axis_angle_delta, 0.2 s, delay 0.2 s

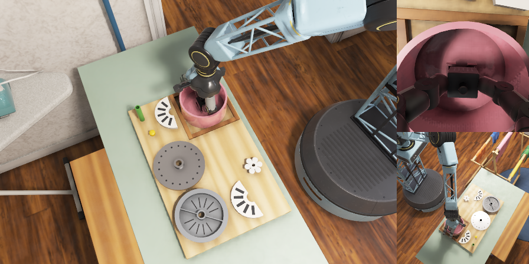R 699 -378 81, 5 -7 -100, -14 -99 6, 34, tips 0 -29 175, 30 95 177, 0 28 177, -30 103 173. Camera 990 136 1076, -20 -38 -90, -85 52 -3

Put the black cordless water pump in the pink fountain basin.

position: -0.3 0.3 -0.2; rotation: -0.09 -1.00 0.00 5.9; gripper: 1.9; thumb: 0.0 1.7 -0.5; index: 0.0 0.0 0.0; middle: 0.0 -2.6 -0.9; ring: 0.0 0.5 -0.3
